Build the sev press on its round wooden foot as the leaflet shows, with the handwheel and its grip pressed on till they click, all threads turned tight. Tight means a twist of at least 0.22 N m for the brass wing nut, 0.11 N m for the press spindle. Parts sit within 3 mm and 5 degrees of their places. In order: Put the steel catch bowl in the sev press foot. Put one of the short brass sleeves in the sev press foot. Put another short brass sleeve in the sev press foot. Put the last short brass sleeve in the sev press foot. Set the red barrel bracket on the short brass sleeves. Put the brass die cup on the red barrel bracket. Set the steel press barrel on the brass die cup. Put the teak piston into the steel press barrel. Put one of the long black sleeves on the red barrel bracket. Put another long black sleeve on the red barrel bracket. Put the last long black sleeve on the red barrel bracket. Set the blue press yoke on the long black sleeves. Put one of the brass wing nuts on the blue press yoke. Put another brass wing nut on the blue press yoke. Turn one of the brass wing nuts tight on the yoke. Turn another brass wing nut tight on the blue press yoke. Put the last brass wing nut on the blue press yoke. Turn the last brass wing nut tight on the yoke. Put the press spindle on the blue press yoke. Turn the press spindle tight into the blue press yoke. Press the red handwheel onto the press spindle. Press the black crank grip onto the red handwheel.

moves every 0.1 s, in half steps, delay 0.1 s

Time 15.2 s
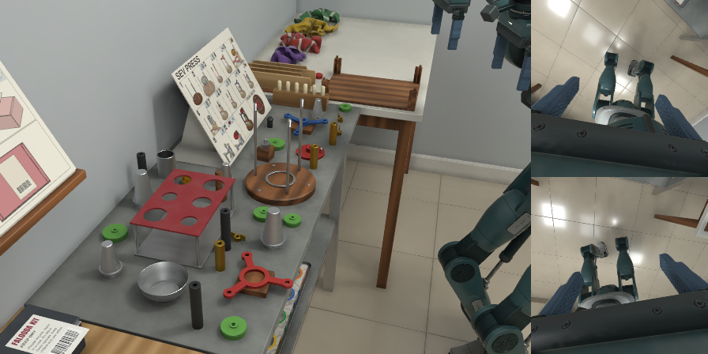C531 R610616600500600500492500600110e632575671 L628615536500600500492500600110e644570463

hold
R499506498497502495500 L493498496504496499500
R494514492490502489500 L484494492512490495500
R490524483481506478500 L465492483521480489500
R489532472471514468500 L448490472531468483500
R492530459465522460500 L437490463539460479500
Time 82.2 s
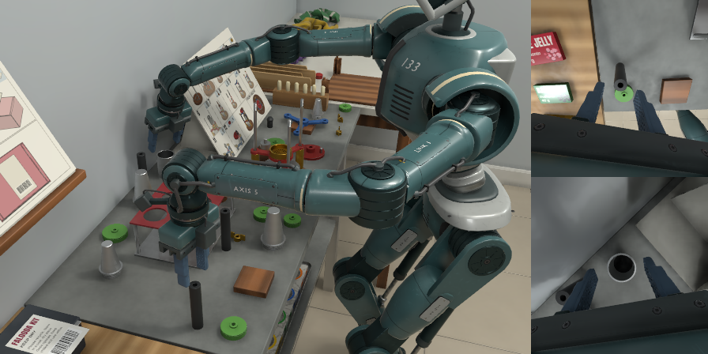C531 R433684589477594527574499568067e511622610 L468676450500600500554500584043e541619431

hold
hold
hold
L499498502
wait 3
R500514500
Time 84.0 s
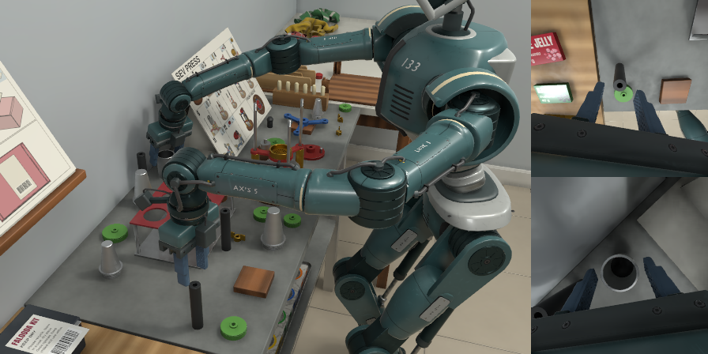C531 R433694589477594527573499568065e512628608 L468675450500600500554500584043e541619432

hold
hold
R500500500500500500491
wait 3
R500488500
R500474500
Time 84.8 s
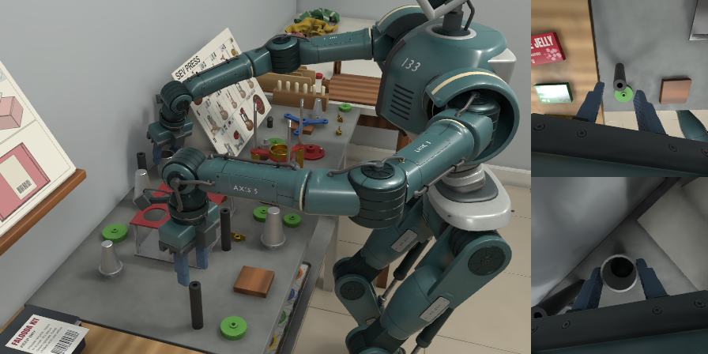C531 R433694590476593526574499568048e512628608 L468675450500600500554500584043e541619432

R500460500
R501454498
R500446500e496466507
R502438501501498498500e499462510
R512420495500488500500e502454532 Le498492499
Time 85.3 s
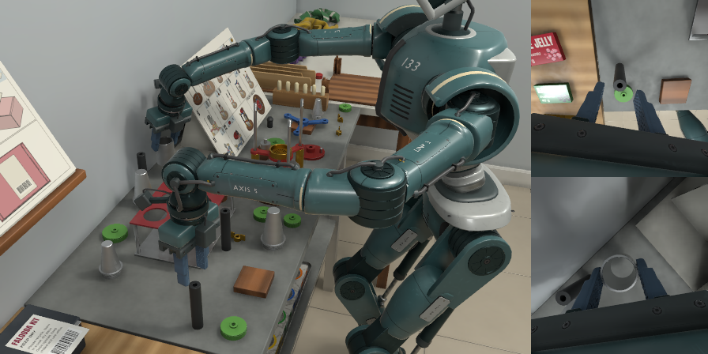C531 R433682590476593526573499568048e511622611 L468675450500600500554500584043e541619432

R524408486500472500500e506448549
R541404478498454499500e514444566
R553412471498442499500
R560416470500436500500
R564418469500436500500
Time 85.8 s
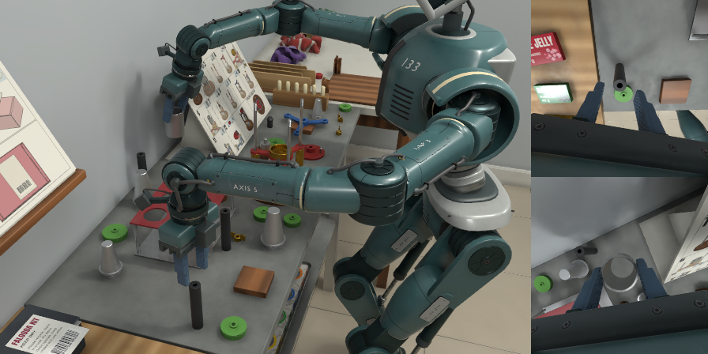C531 R443659584469594515543499590048e515609625 L468675450500600500554500584043e541618432

R572424471500440500500
R579428475501442498500e528470549
R585436483501448498500e531472547
R590442489500456500500e533478548
R594446490500458500500e533484546
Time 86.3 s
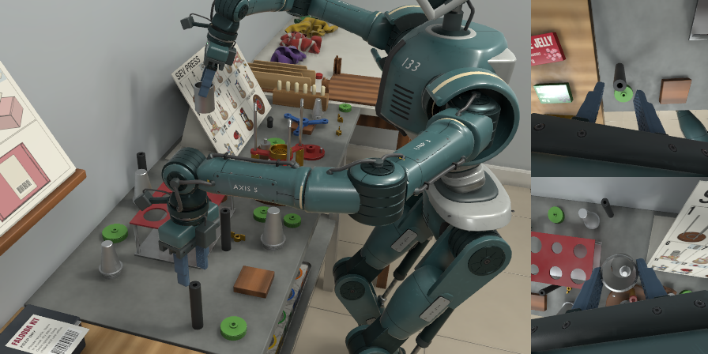C531 R464640578466594498490499600048e522600641 L468675450500600500554500584043e541618432

R598448491500460500500e533482540
R597452493501460498500e532484535
R597450493501460498500e529486530
R599452493499462498500e528488528
R597460493498462499500e526490526
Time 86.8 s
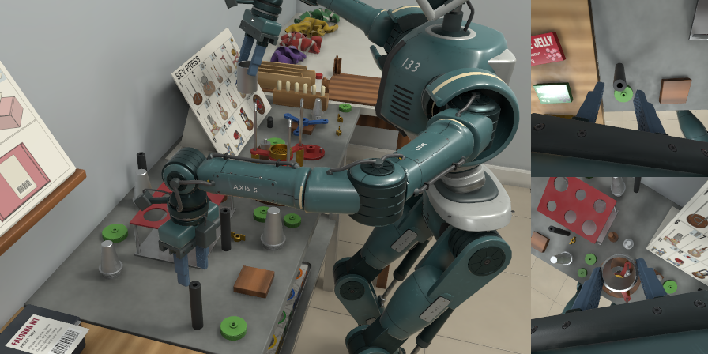C531 R491626575470594485454499589048e531596651 L468675450500600500554500584043e541618432

R586486494500466500500e521498522
R570522494501472498500e515512521
R543562495501482498500e509530521
R519590499499492498500e506542518
R506602500e502546515
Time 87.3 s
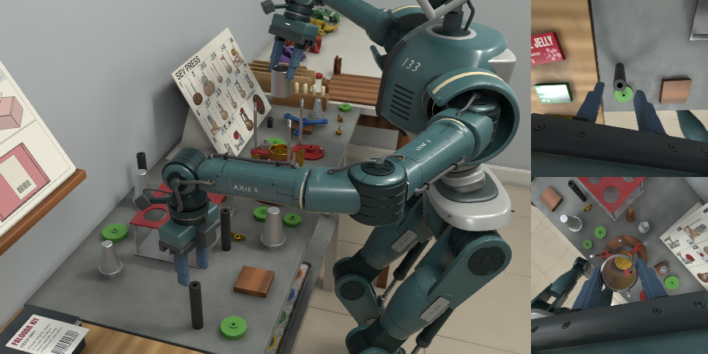C531 R509632574475594478433500574048e537598658 L468675450500600500554500584043e541618432

R502604499500498500500e500548515
R501598498e499542510
R500586500e499536504
R500560500
R500536500
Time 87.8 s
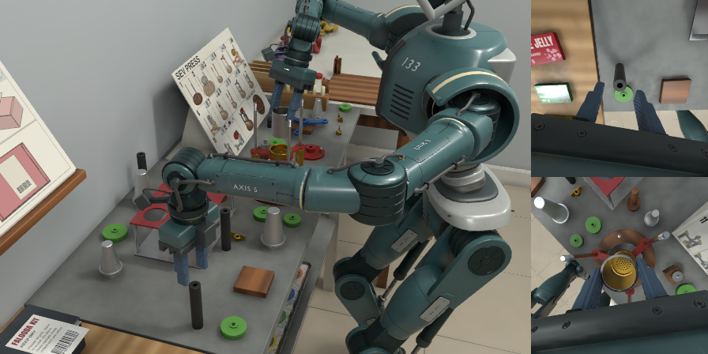C531 R509658574476594478432500574048e537610661 L468675450500600500554500584043e541618432

R500516500
hold
R502498501
hold
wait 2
R500506500
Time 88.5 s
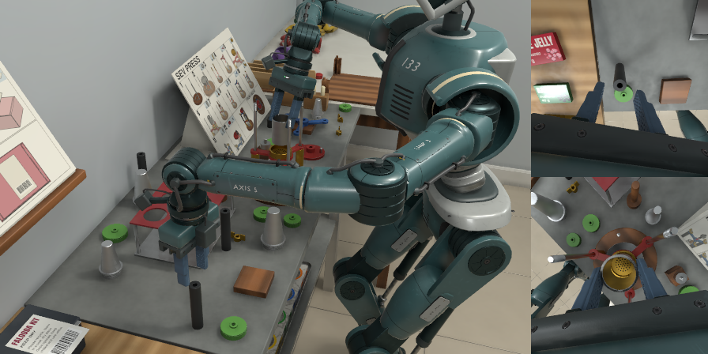C531 R509662574475594478432500574048e537612661 L468675450500600500554500584043e541618432

R500514500
R499518502
R499518502
R500516500
R500514500
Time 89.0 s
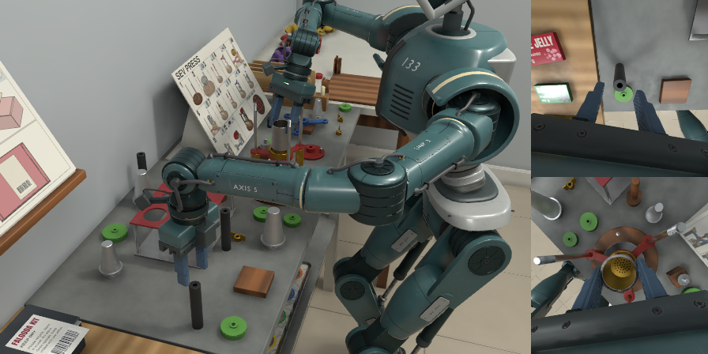C531 R509666574475594478432500574048e537614661 L468675450500600500554500584043e541618432

R500512500
R500512500
R500510500
R500508500
R500504500
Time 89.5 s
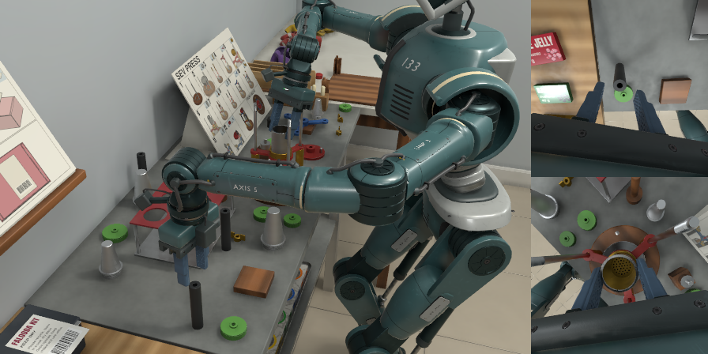C531 R509670574475594478432500574048e537616661 L468675450500600500554500584043e541618432

hold
hold
R500500500500500500511
hold
hold
hold
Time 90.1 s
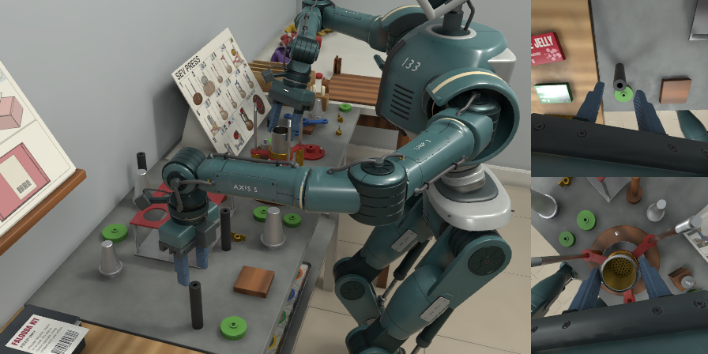C531 R509670574475594478432500574059e537616661 L468675450500600500554500584043e541618432

R502498501
R503488503
R505474505500500500481
R507454506
R508438508
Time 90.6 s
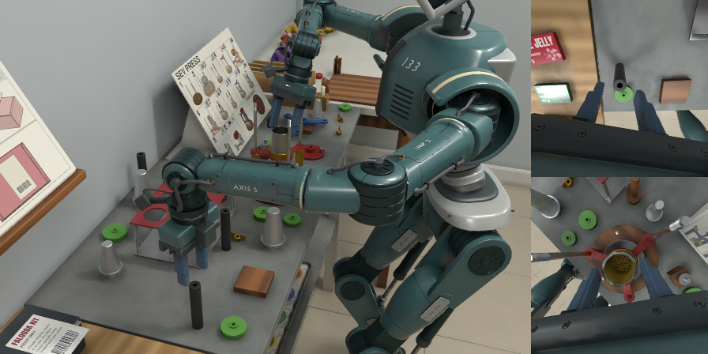C531 R510666575475594478432500574052e537615662 L468675450500600500554500584043e541618432

R505418505e508458502
R498406499e500454494
R483410493501496498500e490458483
R466430487503492497500
R440464478506488493500
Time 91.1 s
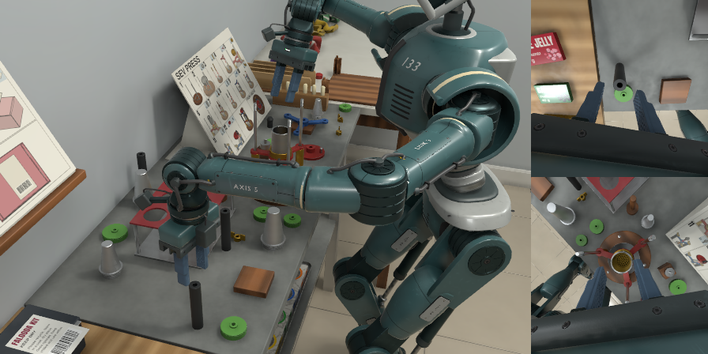C531 R508643575477595478431500572040e538605661 L468675450500600500554500584043e541617432

R419500470508484492500
R412524466510482492500
R408532465510482494500
R409538468510480492500
R413544469512478493500e455512426
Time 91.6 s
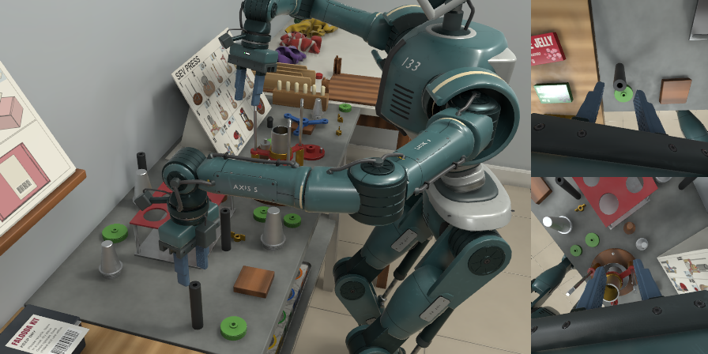C531 R486645567487598483420500560040e525604646 L468675450500600500554500584043e541618432

R429558471517470492500e459514421
R451572475521464491500e465520422
R468588481520466493500e472528433
R480598489518472494500
R491596496511482497500
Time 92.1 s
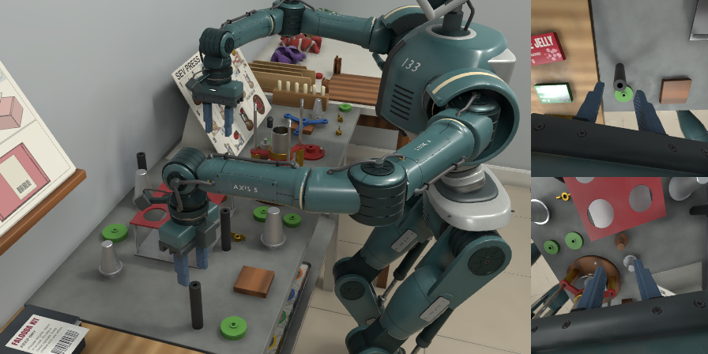C531 R471664560499600498406500535040e514609625 L468675450500600500554500584043e541618432

R499586498
R500562500
R500538500
R500518500
hold
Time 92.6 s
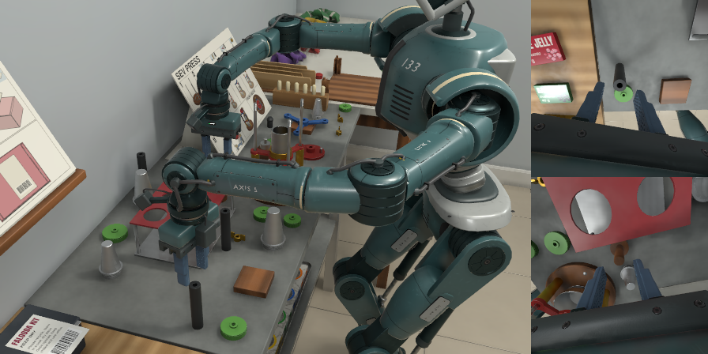C531 R470681560500600501405500530040e513619621 L468675450500600500554500584043e541618432

hold
hold
R500510500
R500524500
R500534500
R500536500e499508496
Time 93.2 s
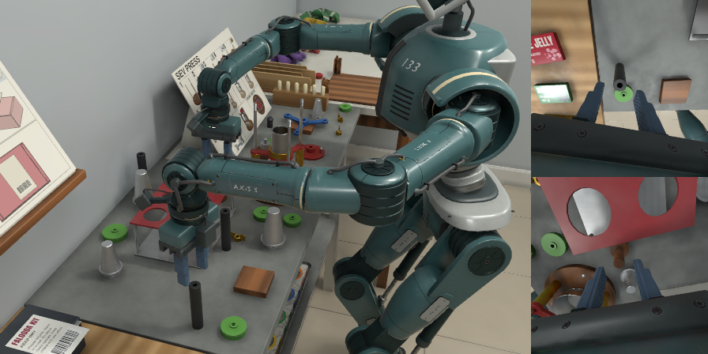C531 R471684560500600501405500530040e513621621 L468675450500600500554500584043e541618432

R500528500e499506496
R500518500
R500510500
hold
hold
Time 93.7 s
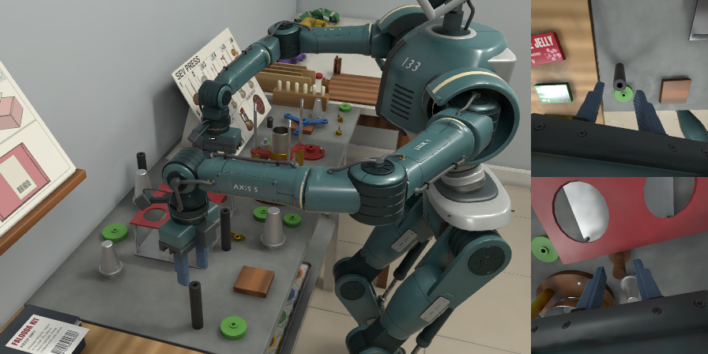C531 R470691560500600501405500530040e513623621 L468675450500600500554500584043e541618432

R500498500500500500472
hold
R500500500
hold
hold
R500500500500500500492
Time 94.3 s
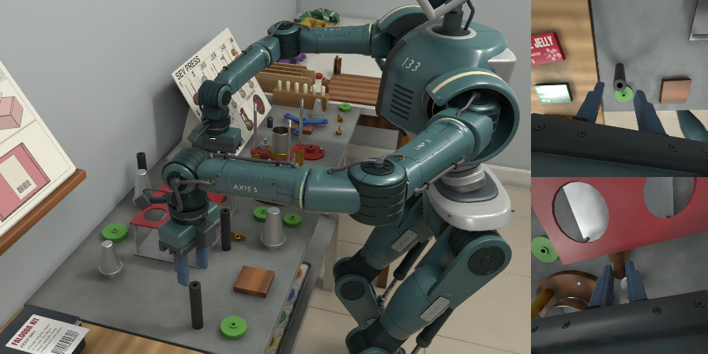C531 R470690560500600501405500530017e513623621 L468675450500600500554500584043e541618432

hold
hold
R500490500500500500504
R500478500
R500466500
R500458500
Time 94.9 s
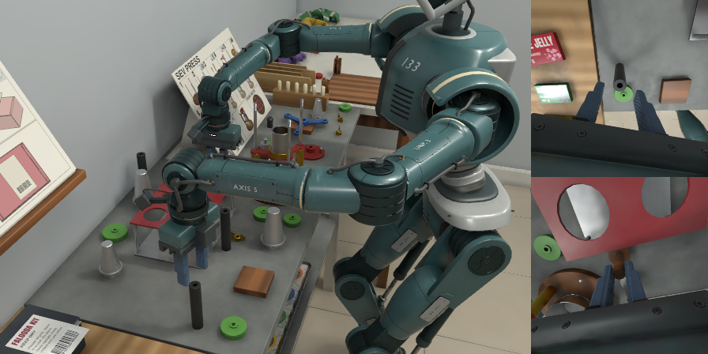C531 R470687560500600501405500530016e513622621 L468675450500600500554500584043e541618432

R500452500
R500446500
R500428500
R500410500e501454498
R502400499e503444497
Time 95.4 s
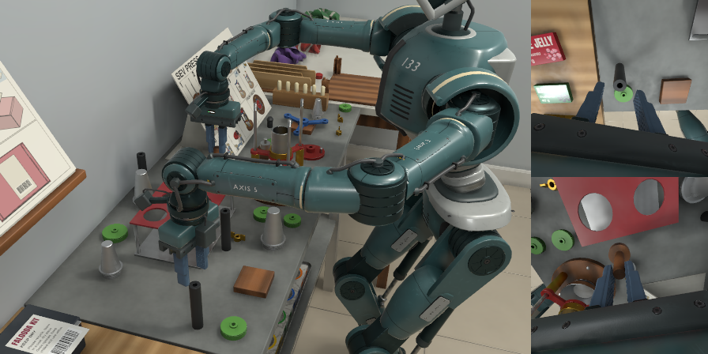C531 R470670560500600501405500530016e513616622 L468675450500600500554500584043e541618432

R506400500
R524406502
R546418506
R570442508
R591464509e518478542
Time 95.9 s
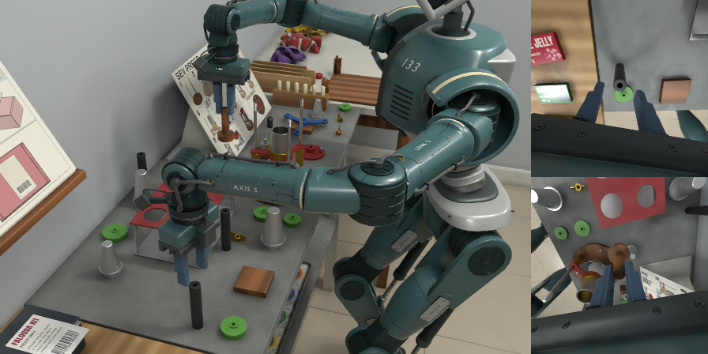C531 R478645560500600501405500530016e515603624 L468675450500600500554500584043e541618432

R599480510e519484544
R600488514e520488542
R589490532502500499500e525488548
R575488551
R553496557
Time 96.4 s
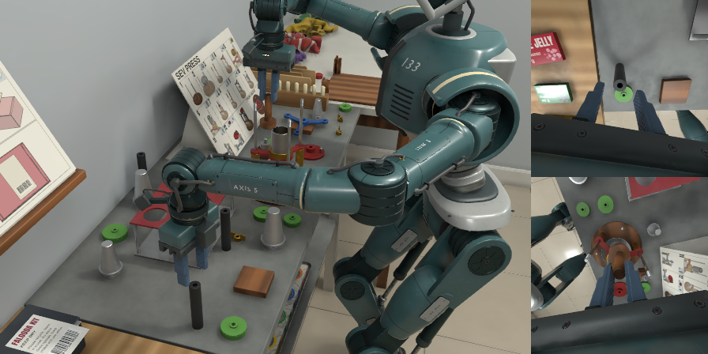C531 R503640566500600501405499530016e521598636 L468675450500600500554500584043e541618432

R530508551
R513518530
R505524512
R502516501
hold
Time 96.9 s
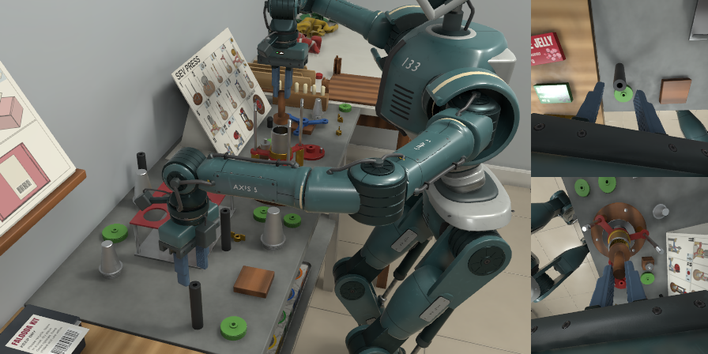C531 R510643575501600501405500530016e527600647 L468675450500600500554500584043e541618432

hold
hold
R499508502 L500512500
R499518502 L500524500
R498522499 L500538500
R500520500 L500546500
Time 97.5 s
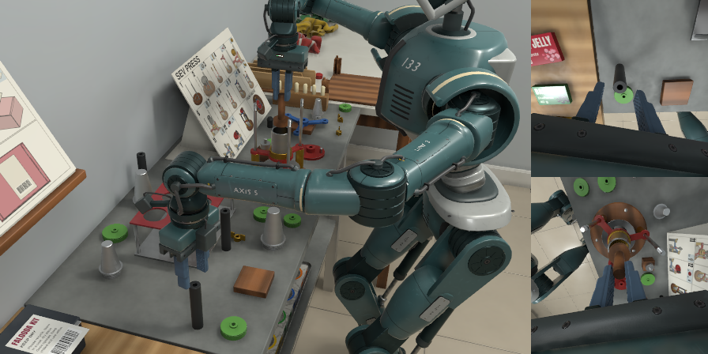C531 R509645575500600501405500530016e526602647 L468678450500600500554500584043e541619432

R500518500 L500546500
R500516500 L500540500
R500522500 L500530500
R500530500 L500520500
R500544500 L502510501
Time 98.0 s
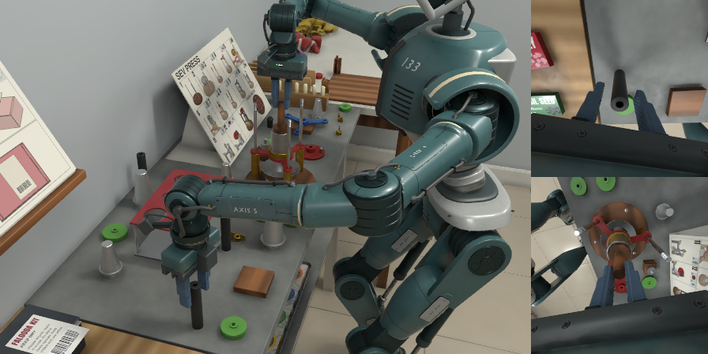C531 R509651575501600501405500530016e526604648 L468689451500600500554500584043e540624432

R500556500 L502502501500500500472
R500550500
R500536500e499510498
R500522500
R500512500
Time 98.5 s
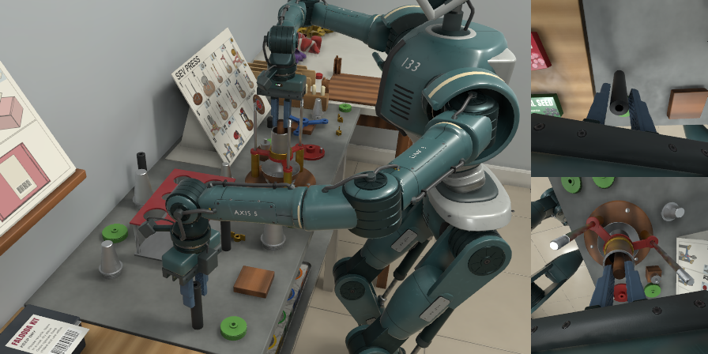C531 R509664575501600502405500530016e526610648 L468690451500600500554500584023e540624432

R500506500
hold
L500500500500500500493
L500500500500500500504
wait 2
R502502499
R502500499
R502500499
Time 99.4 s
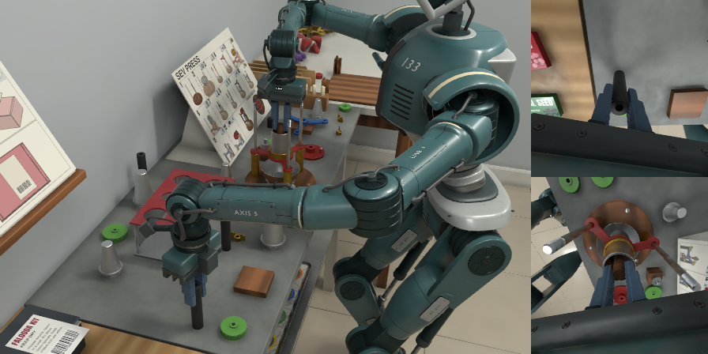C531 R509665575500600502405500530016e526610648 L468690451500600500554500584020e540624432

hold
hold
R501500498500500500511 L498490499
L498476499
R500500500 L500466500
L500458500
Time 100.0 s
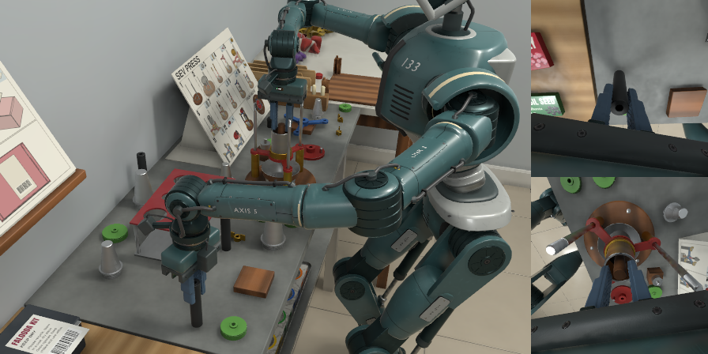C531 R510665575500600502405500530027e525610648 L468688450500600500554500584020e540623432

R500488500 L500450500
R500476500 L503448505
R500458500 L512450526e501476496
R499448504 L520454551501502498500e501476496
R493462517 L529456570e500482500
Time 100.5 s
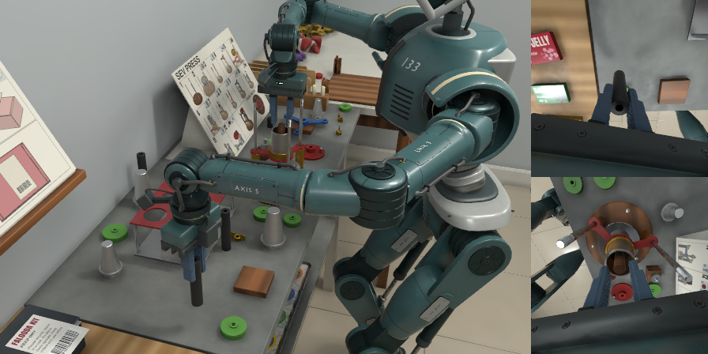C531 R510660575500600502405500530027e526608648 L469675453500600500554500584020e541618431

R485486533 L534458581500502500500
R473508555 L537458586500502500500
R462520573 L537456588
R459526584 L537456588501502498500e483476518
R459528586 L537458586501504498500
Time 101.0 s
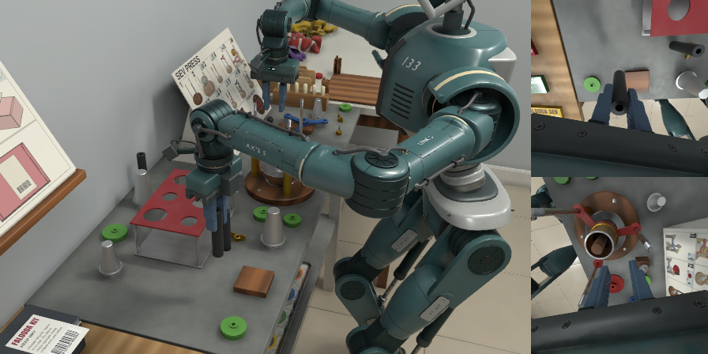C531 R504657586501600501405500530027e532608656 L479663475500600500555500583020e540614432

R457528586 L538458584
R456528588 L537456586
R456528588e536506528 L537456588500502500500
R459528586 L537458586500504500500e473472538
R461524579 L537458586e475468541
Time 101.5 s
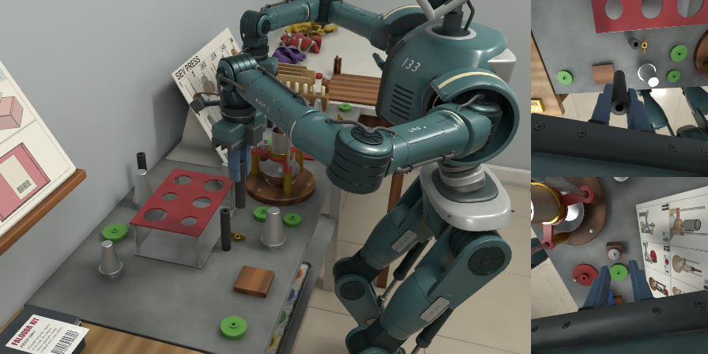C531 R492665611501600501405501530027e543613666 L489651498500600499557501582020e534608440

R466522567 L535456586
R477516548 L535456586502502499500
R487510527 L538458584
R493504513 L538458584500502500500
L537456586500504500500
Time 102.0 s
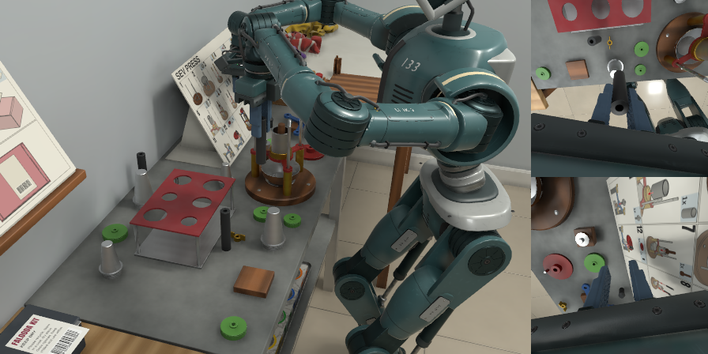C531 R485670627501600501405501530027e547615669 L499639522500600500559500581020e526599454

L537458588e485460573
L535458586
L536458584500502500500
L534460581e501460573
L530476568502502501500e509456558
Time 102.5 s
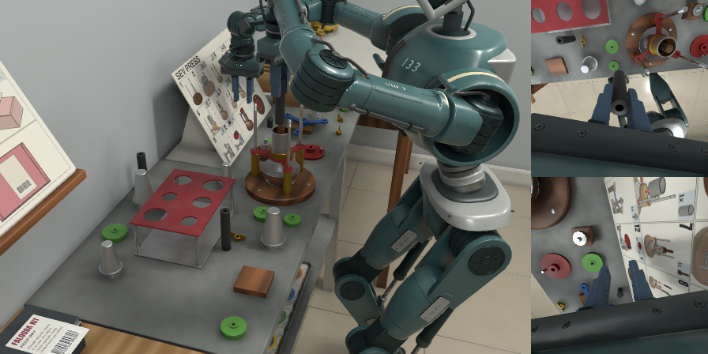C531 R484670627501600501405500530027e547615669 L509627546500600499561501579020e522589474

L522494549e508472539
L511510528
R500500500 L503520511
L501516502
hold
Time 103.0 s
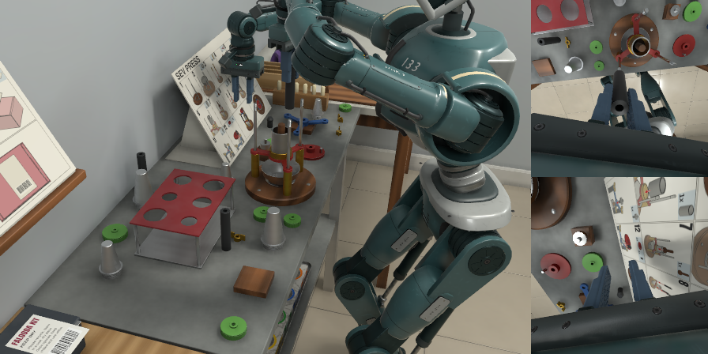C531 R484670627501600501405500530027e547615669 L515626558500600500561500579020e523584484

hold
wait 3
L499500498
hold
hold
hold
